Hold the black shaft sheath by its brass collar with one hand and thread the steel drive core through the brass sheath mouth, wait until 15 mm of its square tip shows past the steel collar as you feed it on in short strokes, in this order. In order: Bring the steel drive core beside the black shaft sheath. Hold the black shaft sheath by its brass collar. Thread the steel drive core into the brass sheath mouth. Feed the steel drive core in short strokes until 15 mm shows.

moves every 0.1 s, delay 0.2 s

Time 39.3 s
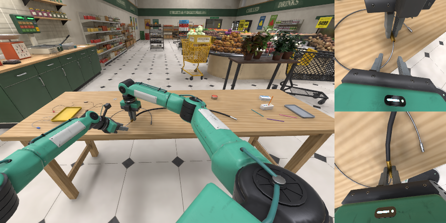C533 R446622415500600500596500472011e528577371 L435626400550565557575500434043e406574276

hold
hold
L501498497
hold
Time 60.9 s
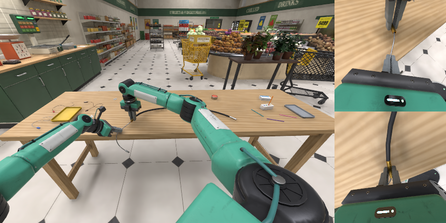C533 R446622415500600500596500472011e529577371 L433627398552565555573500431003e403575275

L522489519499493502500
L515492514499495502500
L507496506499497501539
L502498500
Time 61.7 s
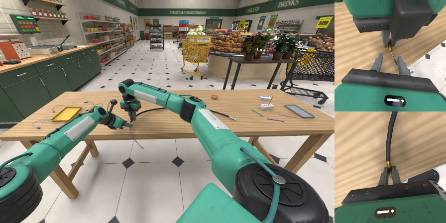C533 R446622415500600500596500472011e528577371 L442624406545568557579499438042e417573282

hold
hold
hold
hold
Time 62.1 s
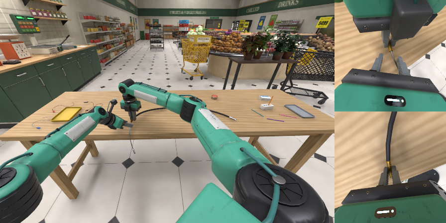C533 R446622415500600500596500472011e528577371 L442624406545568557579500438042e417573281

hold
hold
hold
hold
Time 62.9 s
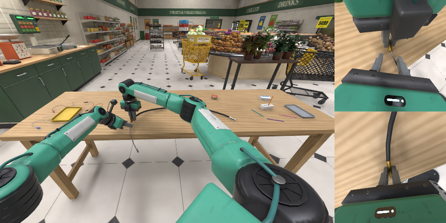C533 R446622415500600500596500472011e528577371 L442624406545568557579500438042e417573281

R500493499 L504501483508494496500
R500490498 L503502477510492494500
R500488498e497492500 L506500478510493493500
R501489499 L507501480510493494500
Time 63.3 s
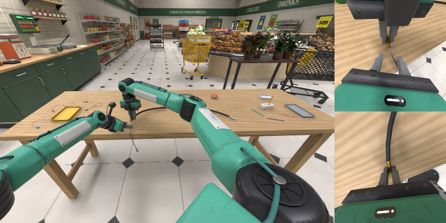C533 R446619415500600500596500472011e528576371 L443624401544561566583501444042e403568275

R500491499 L507501482509493494500
R500495498 L505502486507495496500
L502500493503498498500
hold
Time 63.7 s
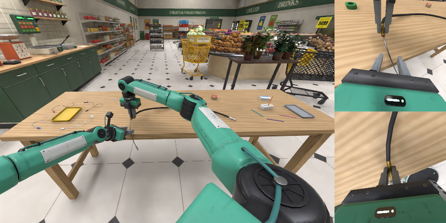C533 R446617415500600500596500472011e528574371 L446626395541548577588501453042e394565270

hold
hold
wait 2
R499498498 L501498499
hold
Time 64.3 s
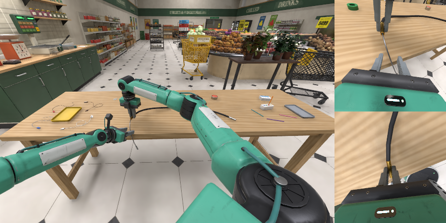C533 R446617415500600500596500472011e528574371 L446626394541548578588500453042e393565270

L501498499
hold
hold
L501502499500500500460
L502504500500500500460
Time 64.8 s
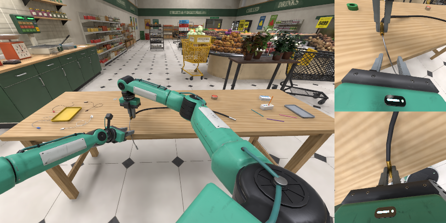C533 R446617415500600500596500472011e528574371 L446626395541548578588500453042e394566270

L502503499500500500471
L499499500
L495492508496499502500
L494486518492498505500
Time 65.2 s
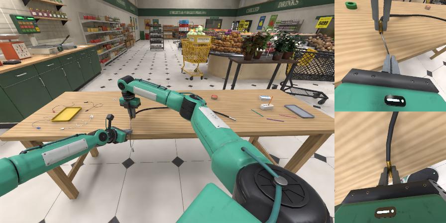C533 R446617415500600500596500472011e528574372 L446627395541548577588500453000e394567270

L493481525489497506500
L494482524489497506500
L496487516493498504500
L498492508497499502540
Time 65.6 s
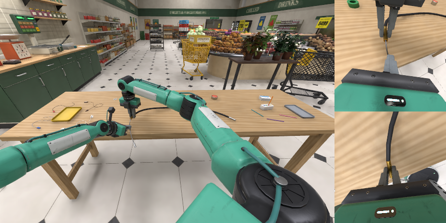C533 R446617415500600501596500472011e528574371 L444622402536559572589500455000e405561277

L498496503499499501540
L499498501500499500538
hold
hold
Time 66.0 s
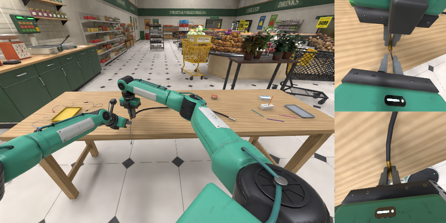C533 R446617415501600501596499473011e528574371 L443619406534564569590500456042e409560278

L501499498
hold
hold
L502495495
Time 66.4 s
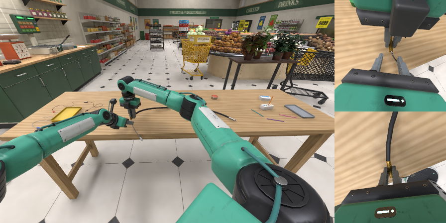C533 R446617415501600501596499473011e528574371 L443619406534564569590500456042e409560278

L503490491501499500500
L504492484501498500500
L504499477502498500500
L505505474502498500500
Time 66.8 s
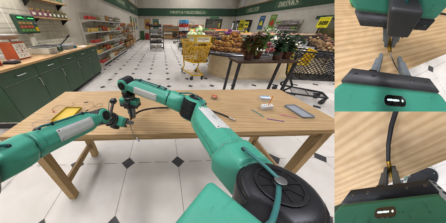C533 R446617415500600500596500473011e528574371 L444617404533563570590500457042e406555277

L505508476501498499500
L505507481
L503504486500499500500
L501501492
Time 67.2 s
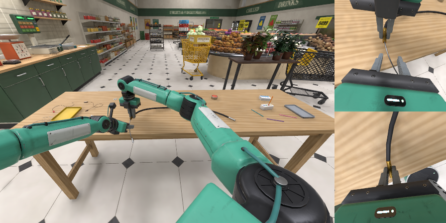C533 R446617415500600500596500472011e528574371 L446620395531562572592500460042e403546274

hold
hold
L500499498
hold
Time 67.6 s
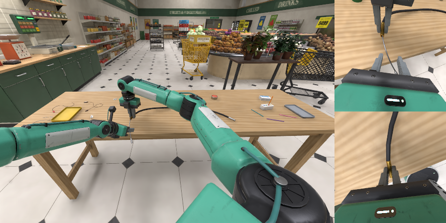C533 R446617415500600500596500472011e528574371 L446621392531562572592500461042e404543274

hold
hold
hold
hold
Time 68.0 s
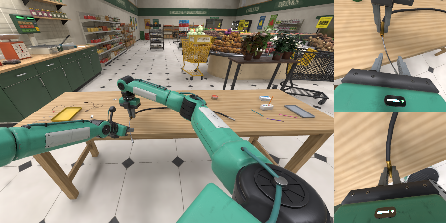C533 R446617415500600500596500472011e528574371 L446621392531562572592500461042e404543274

hold
hold
hold
hold
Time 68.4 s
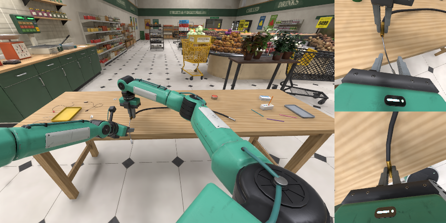C533 R446617415500600500596500472011e528574371 L446621392531562572592500460042e404543274

R501497498500505500500 L497498498503501499500
R502496498500510500500 L495498499505501497500
R503495497500513500500 L492501499506502496500
R504495497501515500500 L493504501507502497500
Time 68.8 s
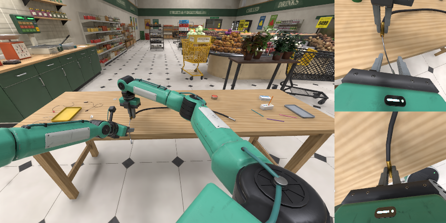C533 R446617415500600500595500468011e528574371 L445621392532560573592501460042e401546273

R504496497501515500500 L492508501507502497500
R503496497500513500500 L494509502506502497500
R502496497500510500500 L495509501505502498500
R501497498500507500500 L497506500
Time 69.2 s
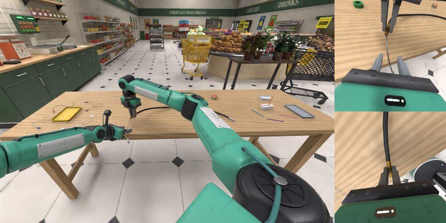C533 R448615414500600500585500448011e530575372 L442624394537551578590500457042e393560270

L499502499502500499500
hold
R501498498
hold
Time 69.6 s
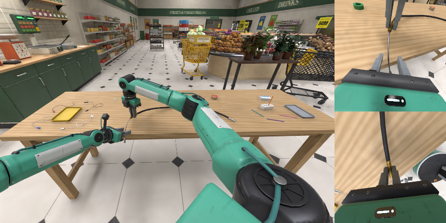C533 R448615414500600500582500443011e530575372 L441626394539548579590500456042e392566268

hold
R500498499 L498498498500500500460
L496498498500500500460
L497499498500500500460
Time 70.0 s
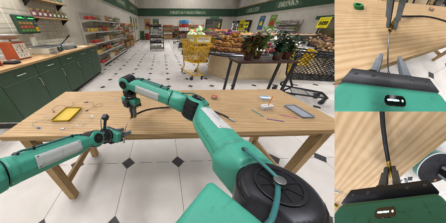C533 R448615414500600500582500443011e530575372 L441626394539548579590500456042e391566268

L500498500499501501479
L503491509496504503500
L505483518492506505500
L506481524490508506500
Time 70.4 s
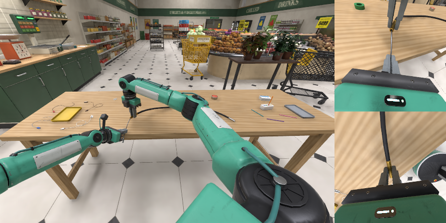C533 R448615414500600500582500443011e531575372 L440625396539551577589500454003e392568269

L508481525490509506500
L507487517493506504500
L505493507497503502539
L501496501499501501500
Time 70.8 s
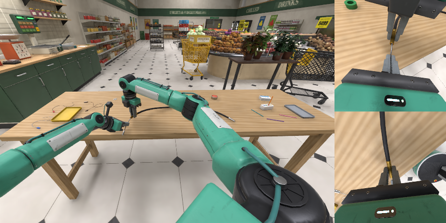C533 R448615414500600500582500443011e530575371 L442619405543564564583500445003e408570278

hold
hold
hold
hold
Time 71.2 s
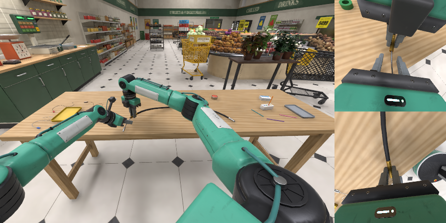C533 R448615414500600500582500443011e530575372 L443618406543565563583500444042e410570279

hold
hold
hold
L497500489503498499500
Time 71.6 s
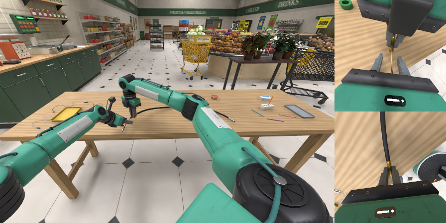C533 R448615414500600500582500443011e530575371 L443618406543565563583500444042e410570279

L494503480506495497500e464495481
L490504473508494496500e458492476
L492504473508494496500
L495504476507495496500
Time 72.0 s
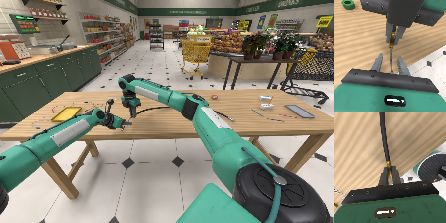C533 R448615414500600500582500443011e530575371 L441620401541560569585501448042e398566272

L497504481505496496500
L498502489
L500500495
hold
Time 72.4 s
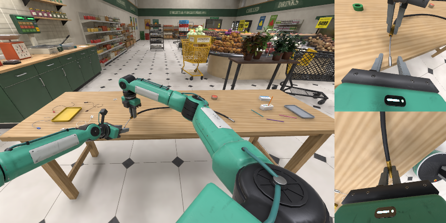C533 R448615414500600500582500443011e531575372 L439622393539551576589500454042e390563267

hold
L500498498501500500460
L500498498501500500460
L501498498500500500460
hold
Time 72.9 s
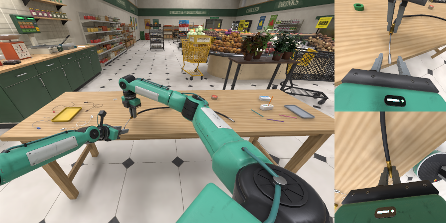C533 R448615414500600500582500443011e530575372 L438622393539551577589500454029e389564267

hold
hold
L501498500499500501500
L503495510495502503500
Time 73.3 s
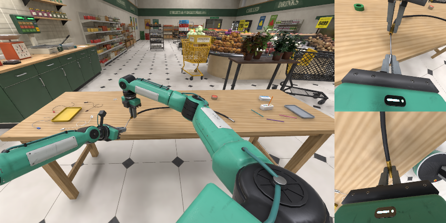C533 R448615414500600500582500443011e530575372 L439622393539551576589500454008e389563267

L506491522491505506500
L509489528488506507500
L510490526488506507500
L508492516491504506500
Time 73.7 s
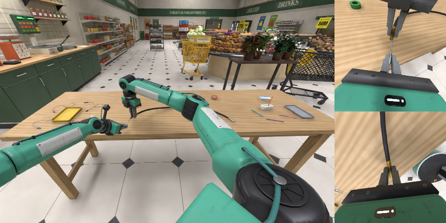C533 R448616414500600500582500443011e531575371 L441619402540564566585500448008e400565274

L505495506
L501497501499500501500
hold
hold
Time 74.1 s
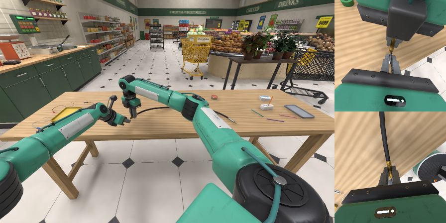C533 R448616414500600500582500443011e530575371 L442617406539569561584500446008e412566280

L501500498
L501500498500500501533
hold
hold
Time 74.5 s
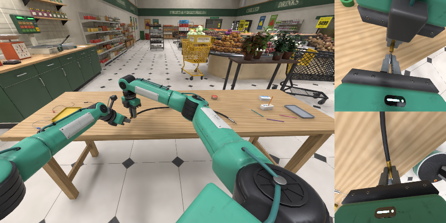C533 R448616414500600500582500443011e530575371 L442618406539569561584501446020e412566280

L500498497
L499496496
L496490490
R501499499 L491482483
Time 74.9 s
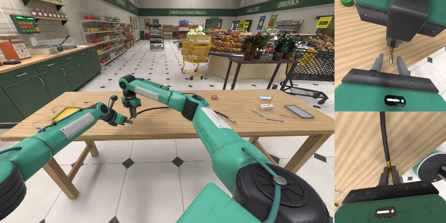C533 R448615414500600500582500443011e530575371 L442618406538570561584501446041e412566280

R502503503 L483475475
R504508509501498499500 L479472469e463472477
R506514515501497499500 L477472466e464472475
R508518518500497500500 L478474466e467477474
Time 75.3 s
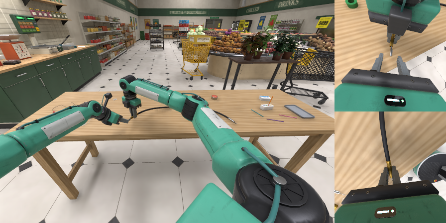C533 R449617416500600500583500444011e530575371 L436609397538570561584501446041e398556273

R508521516500497500500 L482479472e475484479
R506523512501496500500 L488485480
R503520506501497500500 L495492489
R502515502501498500500
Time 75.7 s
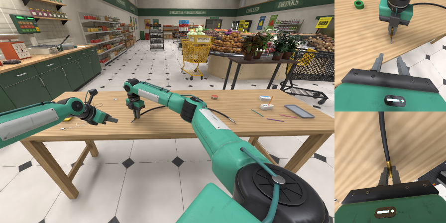C533 R451626423500600500586500449011e529578371 L429600386538570561584501446041e387546263

hold
R501501499
hold
hold
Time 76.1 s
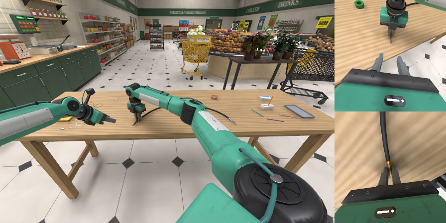C533 R452630424500600501587500450011e529580371 L429600385538570561584501446041e386546262

hold
L500499498
L499499498
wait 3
R500499498500500500519
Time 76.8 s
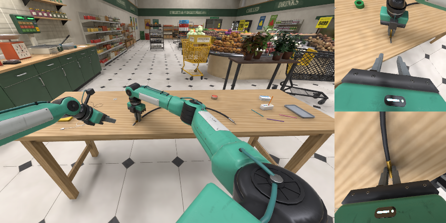C533 R452630424500600501587500450011e529580371 L428600385538570561584501446041e386546262

hold
hold
hold
R500493498
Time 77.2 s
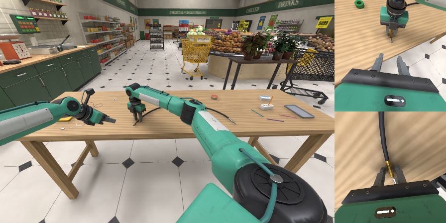C533 R452630424500600500587500450030e529580371 L428600385538570561584501446041e386546262

R500484499
R500473499
R500466498 L500499498
R500460498e494480502
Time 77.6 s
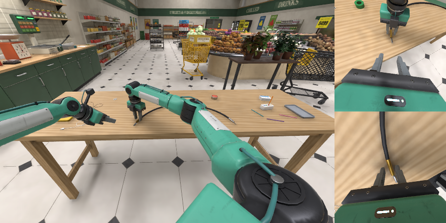C533 R452625424500600500587500450030e529578371 L428600385538570561584501446041e386546262

R500460498
R500463499
R499473498
R500483498
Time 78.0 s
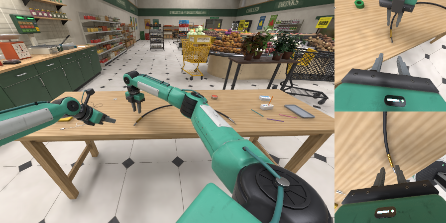C533 R452609424500600501587500450030e528570372 L428600385538570561584501446041e386546262

R500492498
hold
hold
hold
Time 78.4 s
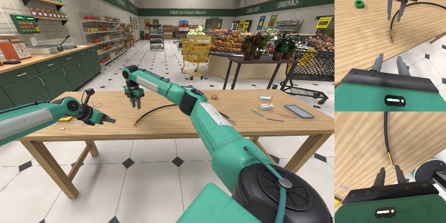C533 R452605424500600501587500450030e528568372 L428600385538570561584501446041e386546262

hold
hold
hold
hold
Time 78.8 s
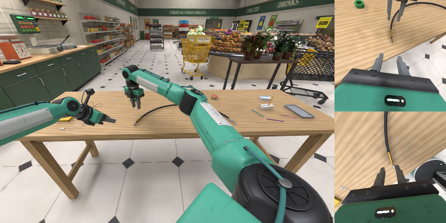C533 R452605424500600501587500450030e528568372 L428600385538570561584501446041e386546262

hold
hold
hold
hold
